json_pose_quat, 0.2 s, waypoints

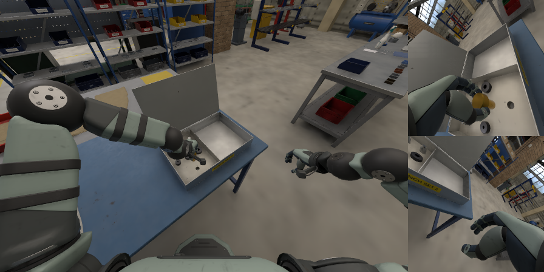R 401 -349 199, 1 0 -100, 100 -1 1, 31, tips 12 17 105, 20 61 105, 6 61 105, -8 34 55. L 480 49 156, 0 0 -100, -97 23 0, 27, tips 13 -19 104, 20 -58 105, 5 -59 105, -8 -36 47. Base. Head 0 49. Camera 132 -3 685, 66 0 -75, 0 -100 0
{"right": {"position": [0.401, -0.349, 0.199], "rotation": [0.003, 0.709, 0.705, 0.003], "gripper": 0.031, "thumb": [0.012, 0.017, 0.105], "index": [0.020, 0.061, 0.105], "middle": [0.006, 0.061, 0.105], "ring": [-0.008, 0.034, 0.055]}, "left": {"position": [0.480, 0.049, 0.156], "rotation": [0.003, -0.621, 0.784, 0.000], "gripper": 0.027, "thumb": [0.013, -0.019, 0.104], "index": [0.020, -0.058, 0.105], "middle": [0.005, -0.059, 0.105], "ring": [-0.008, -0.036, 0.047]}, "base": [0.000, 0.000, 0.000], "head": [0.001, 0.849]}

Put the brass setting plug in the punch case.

{"right": {"rotation": [0.003, 0.709, 0.705, 0.002]}, "left": {"position": [0.479, 0.032, 0.131], "rotation": [0.003, -0.614, 0.789, 0.001], "gripper": 0.013, "thumb": [0.014, -0.033, 0.100], "index": [0.019, -0.052, 0.103], "middle": [0.005, -0.051, 0.103], "ring": [-0.008, -0.035, 0.047]}}
